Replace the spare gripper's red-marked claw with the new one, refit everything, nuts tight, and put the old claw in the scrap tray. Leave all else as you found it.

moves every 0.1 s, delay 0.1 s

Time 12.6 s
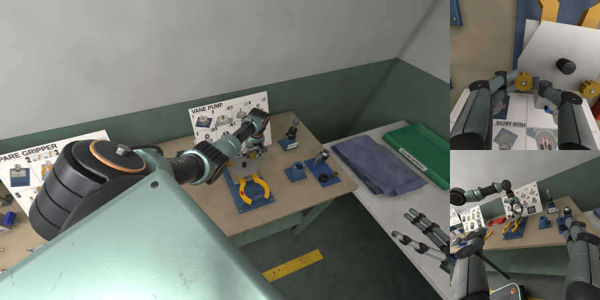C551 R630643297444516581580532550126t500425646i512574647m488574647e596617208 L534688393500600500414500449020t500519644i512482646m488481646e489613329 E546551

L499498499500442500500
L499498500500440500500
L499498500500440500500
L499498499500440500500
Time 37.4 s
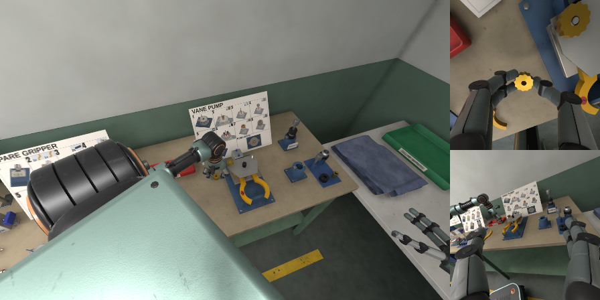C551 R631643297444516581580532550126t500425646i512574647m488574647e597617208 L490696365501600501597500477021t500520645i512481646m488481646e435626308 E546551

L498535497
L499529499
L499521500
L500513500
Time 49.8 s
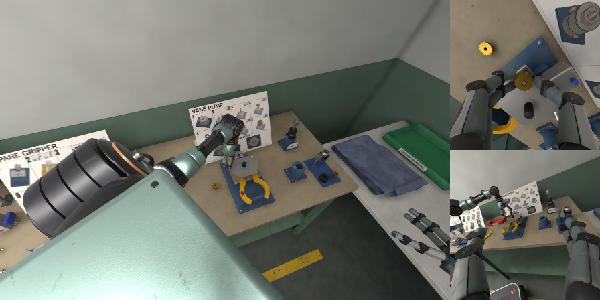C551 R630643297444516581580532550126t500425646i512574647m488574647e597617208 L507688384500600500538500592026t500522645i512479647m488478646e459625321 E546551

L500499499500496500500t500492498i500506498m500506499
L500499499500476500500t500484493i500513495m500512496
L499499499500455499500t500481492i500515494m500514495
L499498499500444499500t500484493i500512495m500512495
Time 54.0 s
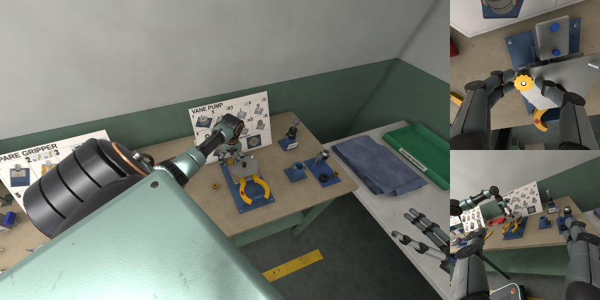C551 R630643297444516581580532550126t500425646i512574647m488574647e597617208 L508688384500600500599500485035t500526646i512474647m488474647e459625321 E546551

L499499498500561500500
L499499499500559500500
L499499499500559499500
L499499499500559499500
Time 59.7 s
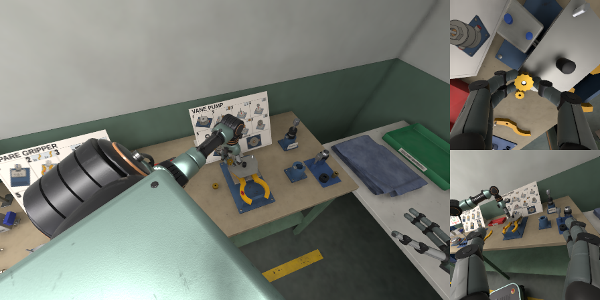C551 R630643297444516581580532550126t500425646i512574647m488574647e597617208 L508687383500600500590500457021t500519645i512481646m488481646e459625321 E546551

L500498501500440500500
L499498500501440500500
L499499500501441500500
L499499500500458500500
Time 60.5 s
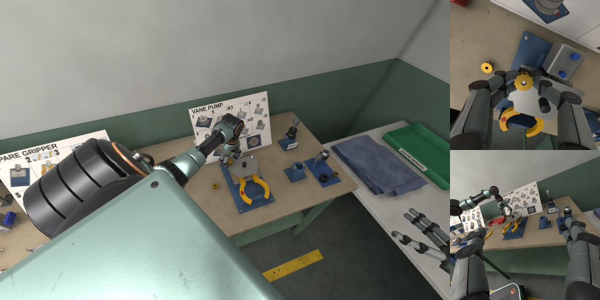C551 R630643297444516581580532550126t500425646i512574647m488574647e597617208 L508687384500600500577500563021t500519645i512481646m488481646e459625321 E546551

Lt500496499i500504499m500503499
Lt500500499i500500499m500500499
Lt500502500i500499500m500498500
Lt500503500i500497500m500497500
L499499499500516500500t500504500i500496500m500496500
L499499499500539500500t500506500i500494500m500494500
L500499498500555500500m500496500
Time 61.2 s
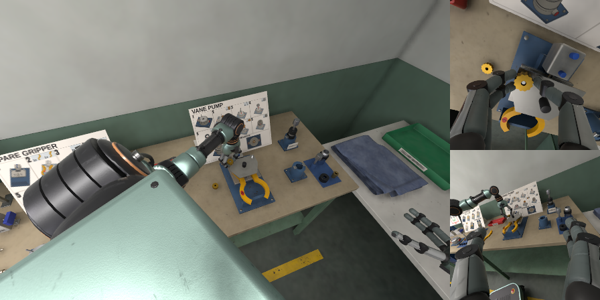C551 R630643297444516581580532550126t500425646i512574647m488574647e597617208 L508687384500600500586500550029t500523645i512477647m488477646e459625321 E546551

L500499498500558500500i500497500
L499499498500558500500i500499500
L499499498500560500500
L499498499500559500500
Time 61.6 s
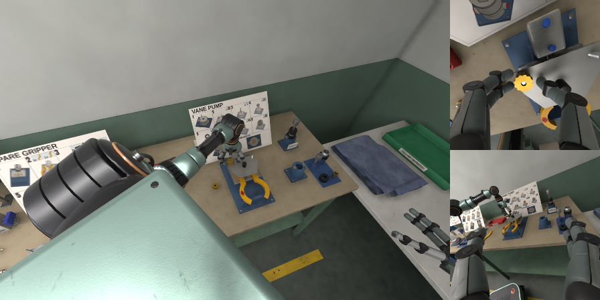C551 R630643297444516581580532550126t500425646i512574647m488574647e597617208 L508687384500600500595500470036t500527645i512473647m488474646e459625320 E546551

L499499499500558500500
L499499499500559500500
L499499498500559500500
L499499498500559500500
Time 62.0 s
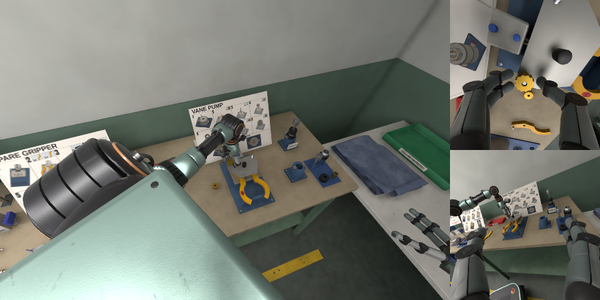C551 R630643297444516581580532550126t500425646i512574647m488574647e597617208 L508687384500600500542500409036t500527645i512473647m488474646e459625320 E546551

L498499499500559500500
L498499500500558500500
L499499499500559500500
L499499499500560500500
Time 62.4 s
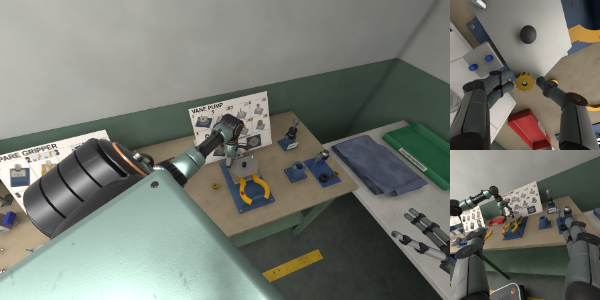C551 R630643297444516581580532550126t500425646i512574647m488574647e597617208 L507687384500600500461500408036t500527645i512473647m488474646e458625320 E546551

L499499499500559500500
L499499500500558500500
L499499500500559500500
L499498500500559500500
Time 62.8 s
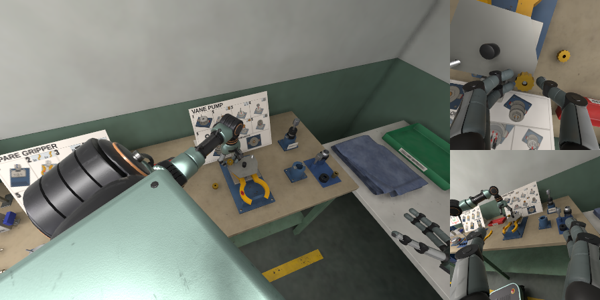C551 R630643297444516581580532550126t500425646i512574647m488574647e597617208 L507687384500600500409500458036t500527645i512473647m488474646e458625320 E546551

L499499500500559500500
L500499500500560500500
L500499499500559500500
L500499499501559500500
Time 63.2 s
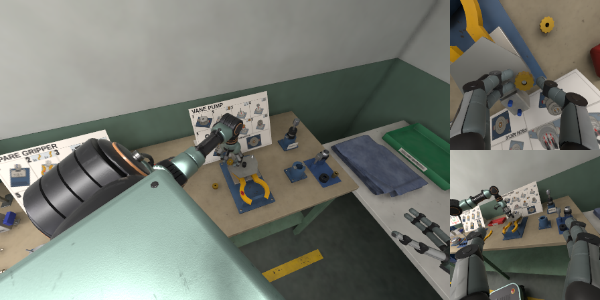C551 R630643297444516581580532550126t500425646i512574647m488574647e597617208 L507687384500600500408500540036t500527645i512473647m488474646e459624321 E546551

L500499499501559500500
L500499499500559500500
L500498499500558500500
L500499499500558500500
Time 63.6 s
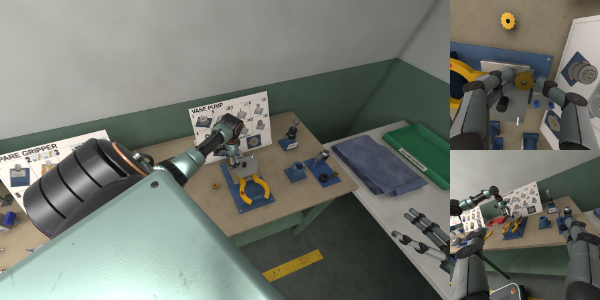C551 R630643297444516581580532550126t500425646i512574647m488574647e597617208 L507687384500600500479500598036t500527645i512473647m488474646e459625321 E546551

L500499499500549500500
L500499499500527500500
L499499499500508500500
hold
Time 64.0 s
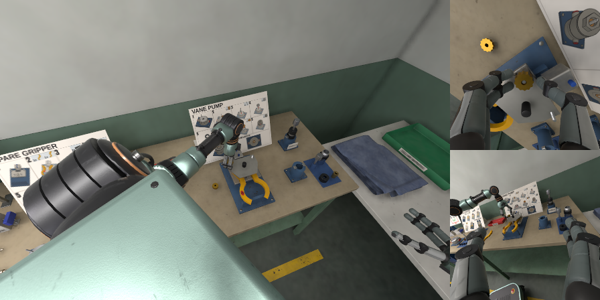C551 R630643297444516581580532550126t500425646i512574647m488574647e597617208 L508687384500600500532500595036t500527645i512473647m488474646e459625321 E546551

hold
Lt500495500i500505500m500504500
L499498500
Lt500495500i500506500m500504500
L499499499501500500500t500495500i500506500m500504500
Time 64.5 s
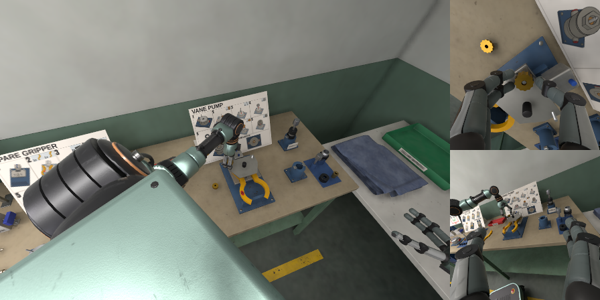C551 R630643297444516581580532550126t500425646i512574647m488574647e597617208 L508687384500600500533500594031t500524645i512476647m488476646e459625321 E546551

Lt500496500m500504500
L500499499500496500500m500504500
L500499499500476500500t500491496i500508497m500506498
L499499499500455500500t500481492i500515494m500513495
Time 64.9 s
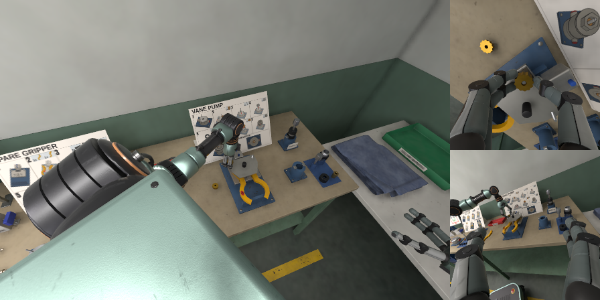C551 R630643297444516581580532550126t500425646i512574647m488574647e597617208 L508687384500600500528500596024t500521646i512480647m488480647e459625321 E546551

L499499499500444500500t500479490i500517493m500515494
L499498499500441500500t500481492i500515494m500513495
L499498499500441500500t500480491i500516494m500514495
L499498499501441500500t500479491i500517494m500515495
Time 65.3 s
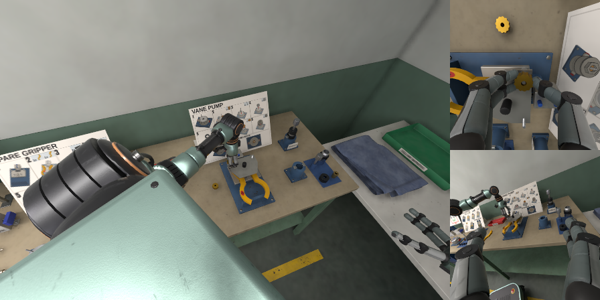C551 R630643297444516581580532550126t500425646i512574647m488574647e597617208 L507687384499600500452500588020t500519645i512482646m488481646e459625321 E546551

L500498499501441500500
L500498499500441500500
L500498499500442499500
L500498499500441500500
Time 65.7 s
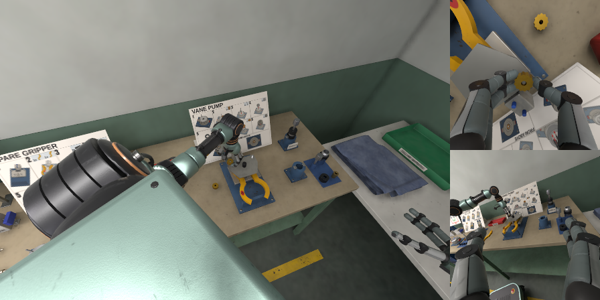C551 R630643297444516581580532550126t500425646i512574647m488574647e597617208 L507687384499600499403500523020t500519645i512482646m488481646e459625321 E546551

L500498499501441500500t500480492i500516494m500514495
L501498499501441500500
L501498499500440500500
L500498499500441500500t500481492m500513496
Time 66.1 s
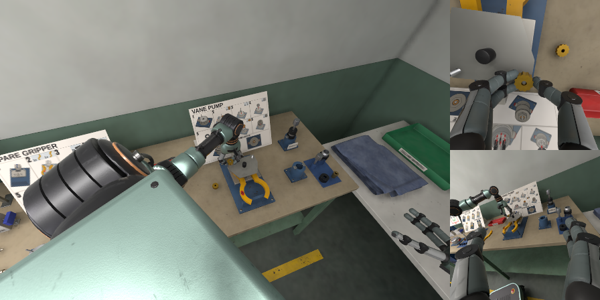C551 R630643297444516581580532550126t500425646i512574647m488574647e597617208 L507687384500600500418500443020t500519645i512482646m488481646e459625321 E546551

L500498500500441500500i500515495
L500498500500441500500i500514495m500512496
L500498500500441500500t500482493
L500499499501441500500
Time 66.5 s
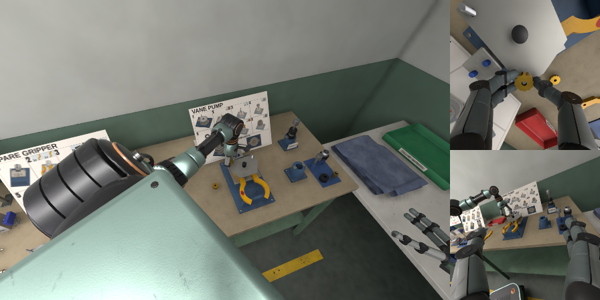C551 R630643297444516581580532550126t500425646i512574647m488574647e597617208 L507687383500600499478499403020t500519645i512482646m488481646e459625321 E546551

L500499500501441500500
L500499500500441500500i500513495m500511496
L500498500500441500500t500483493
L500498500500441500500
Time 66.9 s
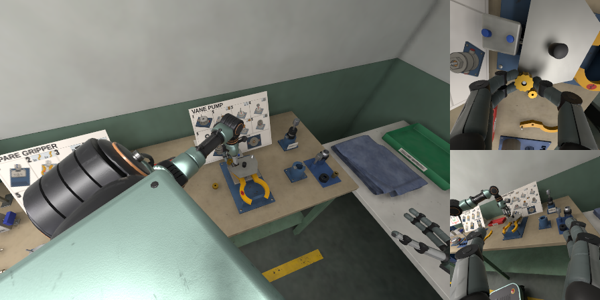C551 R630643297444516581580532550126t500425646i512574647m488574647e597617208 L508687384500600500558500418020t500519645i512482646m488481646e459625321 E546551

L500499500500440500500
L499499500500441500500
L499499500501441500500
L499498500501441500500
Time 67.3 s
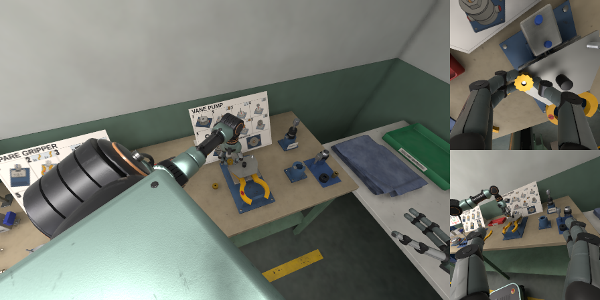C551 R630643297444516581580532550126t500425646i512574647m488574647e597617208 L508687384500600499599500489021t500519645i512482646m488481646e459625321 E546551

L499497500500442500500
L499496499500458500500
L499496499500480500500
L499497499
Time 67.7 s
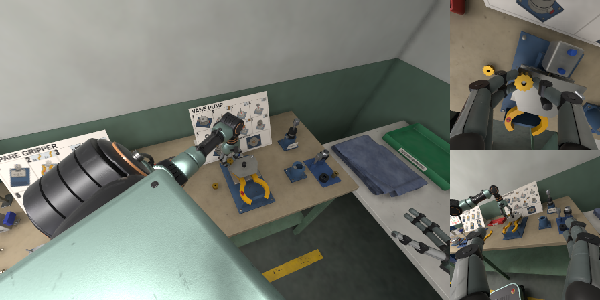C551 R630643297444516581580532550126t500425646i512574647m488574647e597617208 L508686384500600500578500563021t500519645i512482646m488481646e458625321 E546551

hold
L500498499
hold
hold
L499496499
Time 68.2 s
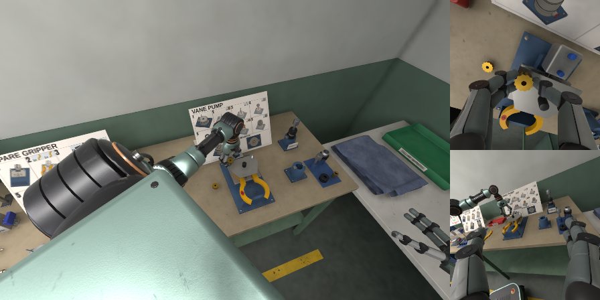C551 R630643297444516581580532550126t500425646i512574647m488574647e597617208 L508686384500600500577500564021t500519645i512482646m488481646e459624321 E546551

L499492499
L499486499500501500500
L498481498500503500500
L491482498500509500500
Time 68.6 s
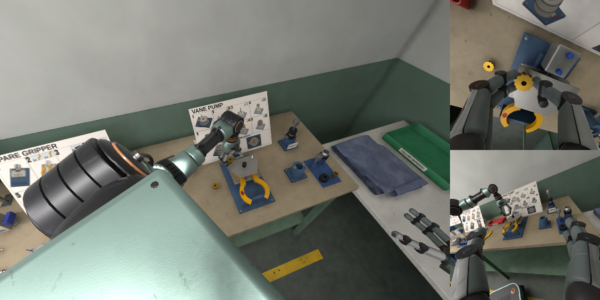C551 R630643297444516581580532550126t500425646i512574647m488574647e597617208 L508682384500600500578500563021t500519645i512482646m488481646e457624322 E546551

L482488497500518500500
L470497495500531500500
L461505494500541500500
L457518493500545500500
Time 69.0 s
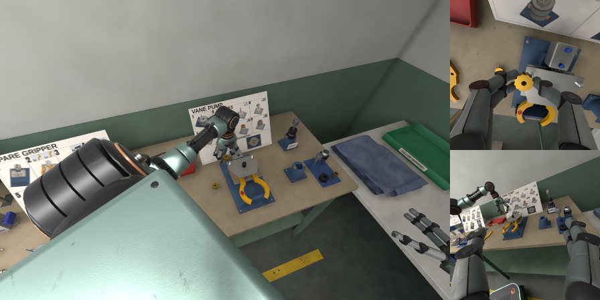C551 R630643297443516581580532550126t500425646i512574647m488574647e596617208 L499679383500600500594500534021t500519645i512482646m488481646e444621322 E546551

L460529494500543500500
L467538495500536500500
L477541496500527500500
L487542497500516500500
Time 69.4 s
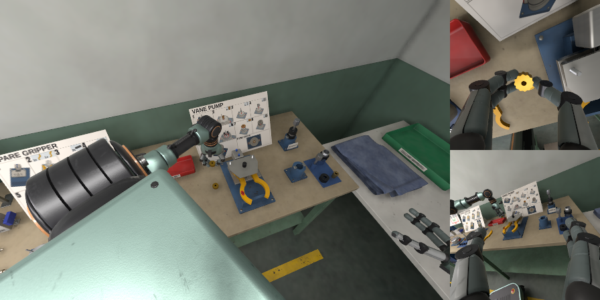C551 R631643297444516581580532550126t500425646i512574647m488574647e597617208 L486689381500600500599500484021t500519645i512482646m488481646e436620319 E546551

L495537498500507500500
L499531498
L500525498
L500516499
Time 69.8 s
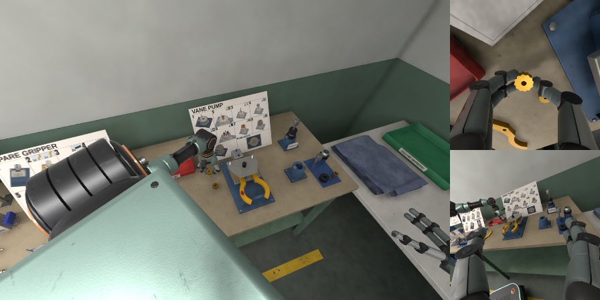C551 R630643297444516581580532550126t500425646i512574647m488574647e597617208 L482707380500600499595500469021t500519645i512482646m488481646e442624316 E546551

L500509499
L499503499
hold
hold
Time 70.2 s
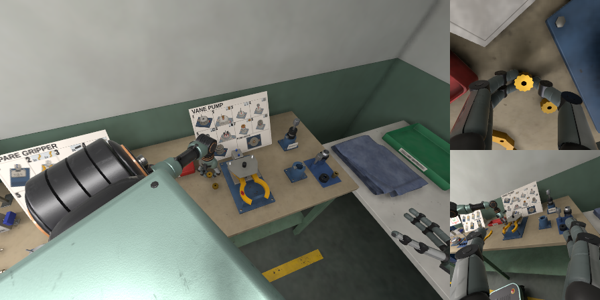C551 R630643297444516581580532550126t500425646i512574647m488574647e597617208 L482711380500600500595500469021t500519645i512482646m488481646e444625316 E546551

hold
Lt500491497i500507498m500506498
Lt500499500i500501500m500501500
Lt500502500i500499500m500499500
Lt500503500i500497500m500497500
L500495499t500503500i500496500m500496500
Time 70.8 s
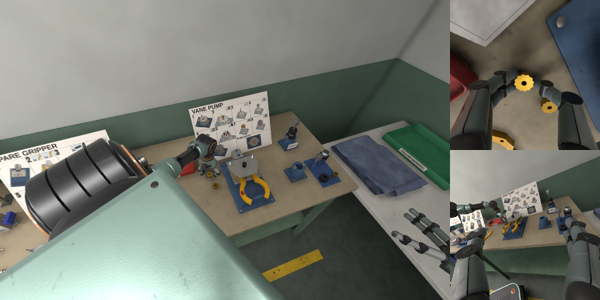C551 R630643297444516581580532550126t500425646i512574647m488574647e597617208 L482711380500600500595500469025t500522645i512480647m488479646e444625316 E546551

L500489499t500503500m500496500
L501479499500502500500i500497500
L503470499500505500500t500502500i500497500
L511461499501515500500t500502500m500499500
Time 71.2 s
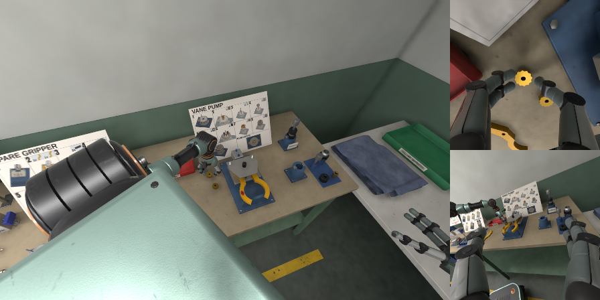C551 R630643297444516581580532550126t500425646i512574647m488574647e597617208 L483703380500600500594500466032t500525645i512476647m488476646e440623316 E546551

L521456499501526500500m500499500
L532454499501537499500
L538456498501545500500
L541463498501549500500
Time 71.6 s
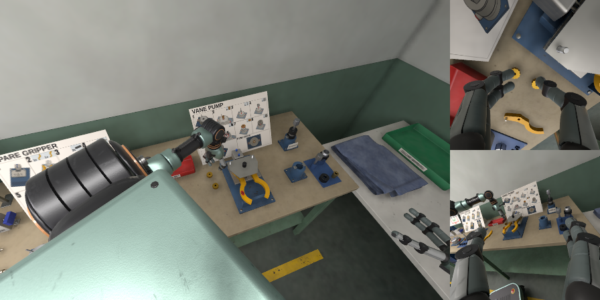C551 R631643297444516581580532550126t500425646i512574647m488574647e597617208 L492688380501600502574500432034t500526645i512475647m488475646e440622318 E546551

L541470498501549501500
L541482498502549501500
L540492498502549501500
L537498498502547501500
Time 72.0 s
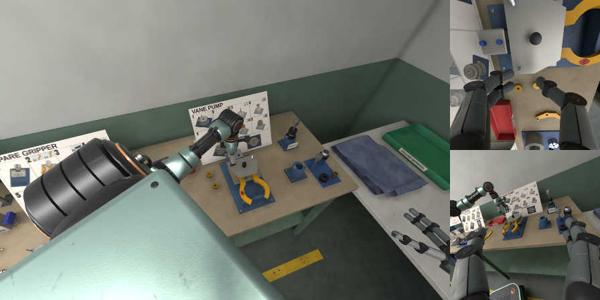C551 R630643297444516581580532550126t500425646i512574647m488574647e597617208 L511678380501600503504503400034t500526645i512475647m488475646e457626319 E546551

L534499498502543501500
L526505498502533501500
L518511499501523500500
L508518499501512500500
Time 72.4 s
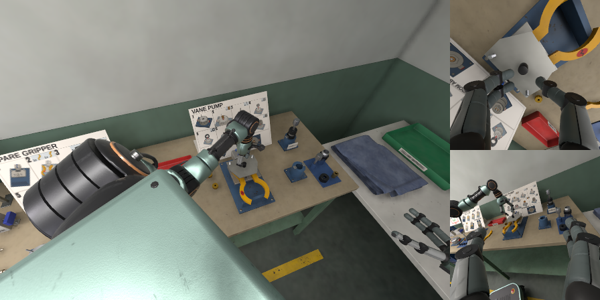C551 R630643297444516581580532550126t500425646i512574647m488574647e596617208 L523680380502600504457505410034t500526645i512475647m488475646e469626317 E546551

L502520499
L499517499
L499510500
L499504500
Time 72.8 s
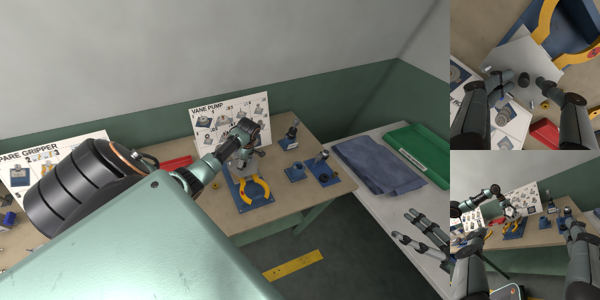C551 R630643297444516581580532550126t500425646i512574647m488574647e597617208 L524687380502600505453505412034t500526645i512475647m488475646e471627316 E546551

hold
hold
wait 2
Lt500492500i500509500m500508500
L499500499t500488500i500512500m500511500
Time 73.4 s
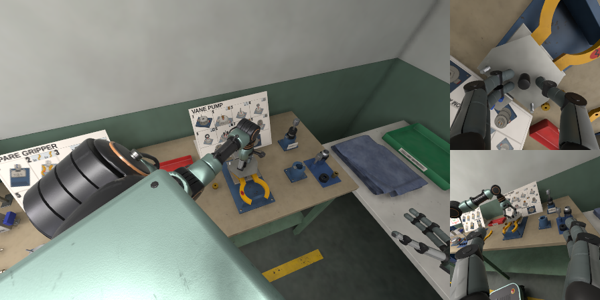C551 R630643297444516581580532550126t500425646i512574647m488574647e597617208 L524687380502600505453505412034t500526645i512475647m488475646e471627316 E546551

Lt500488500i500513500m500511500
Lt500497499i500503499m500502499
L499499499t500487494i500511495m500510496
Lt500475487i500519491m500519492
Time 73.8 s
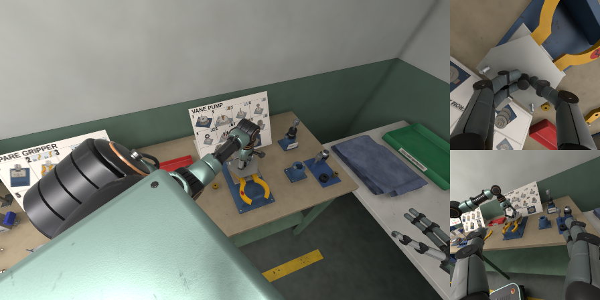C551 R630643297444516581580532550126t500425646i512574647m488574647e597617208 L524688380502600505453505412013t500515645i512486646m488485645e471627316 E546551

Lt500468481i500526487m500526488
Li500523489
Lt500470481m500526487
L499495500
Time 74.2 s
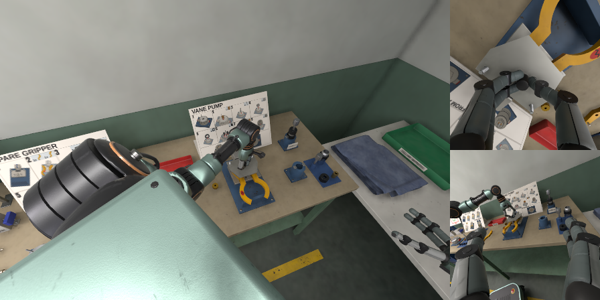C551 R630643297444516581580532550126t500425646i512574647m488574647e597617208 L524688380502600505453505412007t500512644i512490645m488486645e471627316 E546551

L499491500
L499484499t500471482
L499479499
L498478497501500499500
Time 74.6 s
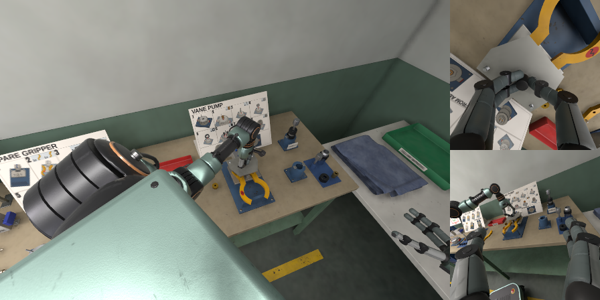C551 R630643297444516581580532550126t500425646i512574647m488574647e596617208 L523683380502600505453505412007t500512643i512490645m488486645e470627316 E546551

L495483494502500498500
L487491483506500496500
L478495472510500494500
L470498460512500493500
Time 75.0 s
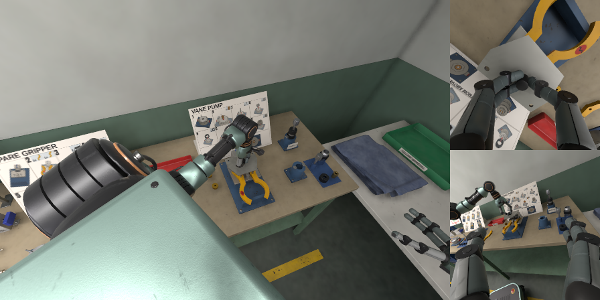C551 R630643296443516581580533550126t500425646i512574647m488574647e596617208 L519678373508599513454515412007t500512643i512490645m488486645e458630310 E546551

L465498453512500493500
L465500451509500495500
L466502453505500498500i500521490m500527486
L467511454498500502500
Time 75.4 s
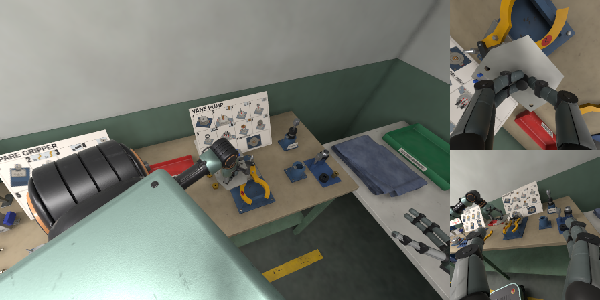C551 R631643297443516581580532550126t500425646i512574647m488574647e597617209 L506679355514596526456530415007t500512643i512490645m488486645e433629293 E546551

L469522457492500505500
L472534461487500507500
L477540469486500508500
L485542479488500506500
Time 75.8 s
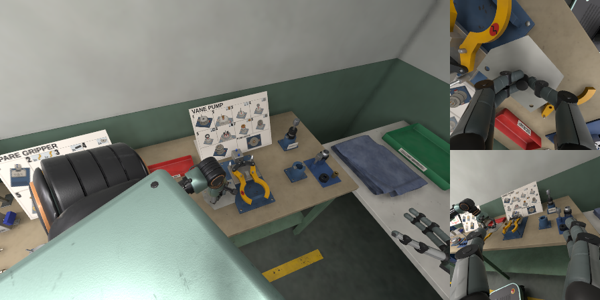C551 R631643297444516581580532550126t500425646i512574647m488574647e597617209 L494691339506599511454513412007t500512643i512490645m488486645e427628284 E546551

L491540488492500504500
L496534495
L499527498
L499518499
